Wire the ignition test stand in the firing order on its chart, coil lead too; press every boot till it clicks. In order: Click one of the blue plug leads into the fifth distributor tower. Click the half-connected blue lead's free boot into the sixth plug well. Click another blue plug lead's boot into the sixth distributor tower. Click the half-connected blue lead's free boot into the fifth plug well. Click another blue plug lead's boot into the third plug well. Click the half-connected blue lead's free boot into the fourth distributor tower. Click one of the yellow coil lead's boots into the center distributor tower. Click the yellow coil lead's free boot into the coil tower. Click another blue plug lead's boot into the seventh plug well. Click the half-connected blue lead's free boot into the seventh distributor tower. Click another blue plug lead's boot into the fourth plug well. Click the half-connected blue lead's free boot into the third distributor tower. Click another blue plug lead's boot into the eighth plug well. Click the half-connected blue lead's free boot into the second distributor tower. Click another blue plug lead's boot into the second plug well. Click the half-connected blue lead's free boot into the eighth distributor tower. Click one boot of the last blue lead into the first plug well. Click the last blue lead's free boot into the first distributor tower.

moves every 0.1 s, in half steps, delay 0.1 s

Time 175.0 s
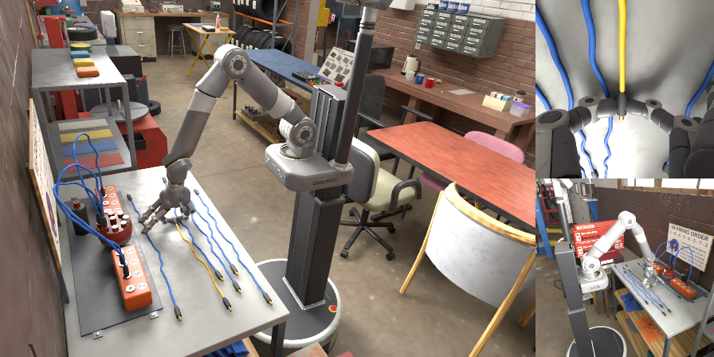C530 R422723541488599509412493454008t500479656i530616664m500511660r470614666e474570562

Ri500492505m500475484r500492505
R500506500i500492505m500475483r500494504
R498482501498504501500i500492505r500493504
R497450499494512502500t500517492i500492505m500474482
R491422492489522506500i500492505r500497501
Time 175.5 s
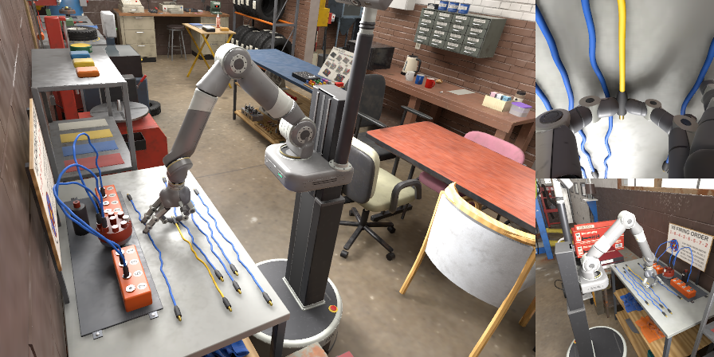C530 R422720541487599507410492456008t500480658i530608669m500511661r470602673e477566565

R487412485486532509500i500492504r500497501
R480424477483540512500i500492504r500497501
R475440474479546513500i500493504r500496502
R473456473477546514500r500496502
R471464474475546514500
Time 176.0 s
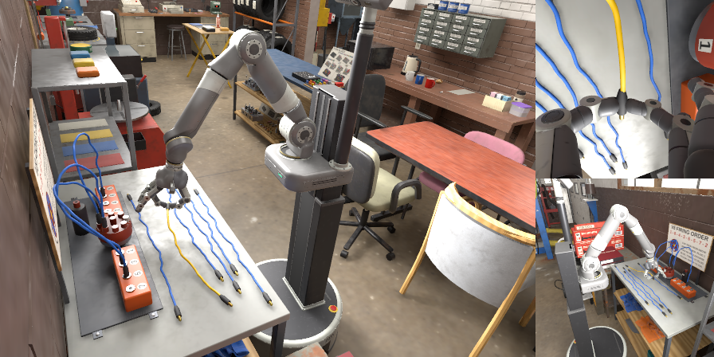C530 R417699536477597498403477493007t500480659i530597675m500511661r470597675e489557569

R471472474474544517500
R471476474470542518500
R472480471466538519500
R471482474463532522500
R474482477460528525500
